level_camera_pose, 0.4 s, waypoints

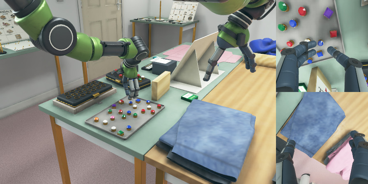R 281 243 671, 12 98 15, 97 -15 20, 126, tips 0 -75 146, 12 74 147, -12 74 147. L -40 447 939, 0 100 -1, -50 0 86, 25, tips 0 21 145, 12 -21 146, -12 -21 146. Camera 503, 0 42 91, 100 1 0
R570561418512598515597485520126t500500500i500500500m500500500 L490612485500600499450500586025t500500500i500500500m500500500

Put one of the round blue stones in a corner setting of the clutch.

L491615484500600500457500590020t500498501i500501501m500501501
